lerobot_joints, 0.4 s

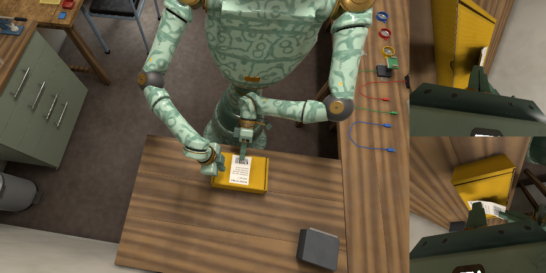R joints 51 27 -62 82 94 -84 -22, 487 -78 986, 5 43 -90, -100 2 -4, 0. L joints 63 8 -115 100 37 -108 59, 425 -3 970, 81 -1 -58, 58 -2 81, 0. Torso joints 488. Base. Camera 719 -89 1893, -36 -7 -93, -13 99 -3
{"right_j1.pos": 50.7, "right_j2.pos": 26.7, "right_j3.pos": -61.8, "right_j4.pos": 82.2, "right_j5.pos": 93.9, "right_j6.pos": -83.7, "right_j7.pos": -21.8, "right_grip.pos": 0, "left_j1.pos": 63.2, "left_j2.pos": 8.1, "left_j3.pos": -115.4, "left_j4.pos": 99.9, "left_j5.pos": 37.1, "left_j6.pos": -108.4, "left_j7.pos": 58.6, "left_grip.pos": 0, "t1.pos": 487.6, "forward.pos": 0.0, "left.pos": 0.0, "turn_left.pos": 0.0}

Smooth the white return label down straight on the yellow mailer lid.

{"right_j1.pos": 48.7, "right_j2.pos": 20.2, "right_j3.pos": -64.0, "right_j4.pos": 78.1, "right_j5.pos": 87.6, "right_j6.pos": -79.8, "right_j7.pos": -20.8, "right_grip.pos": 0, "left_j1.pos": 61.3, "left_j2.pos": 7.0, "left_j3.pos": -117.5, "left_j4.pos": 96.6, "left_j5.pos": 34.6, "left_j6.pos": -106.3, "left_j7.pos": 59.6, "left_grip.pos": 0, "t1.pos": 487.5, "forward.pos": 0.0, "left.pos": -0.1, "turn_left.pos": 0.0}
